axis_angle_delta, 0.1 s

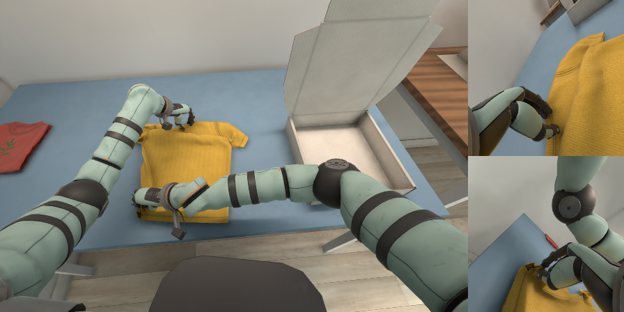R 302 274 31, 6 42 -90, 12 90 43, 0, tips 15 39 102, 19 51 106, 1 47 105. L 608 227 20, 0 0 -100, -81 58 0, 20, tips 12 -23 105, 18 -55 105, 3 -56 106. Base. Head 5 50. Camera 126 8 571, 55 5 -83, 9 -100 -1

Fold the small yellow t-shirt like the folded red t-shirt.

right position: -0.1 -0.5 -0.4; rotation: 0.85 -0.11 0.51 2.3; thumb: 0.3 3.0 -2.0; index: -0.3 -2.7 -1.4; middle: 0.3 -1.1 -0.6
left position: 0.0 0.1 -0.8; rotation: 0.38 -0.46 0.80 0.1; gripper: 2.1; thumb: 0.0 0.1 -0.1; index: 0.0 0.0 0.0; middle: 0.0 0.0 0.0
base: 0.0 0.0 0.0
head: 0.2 0.0
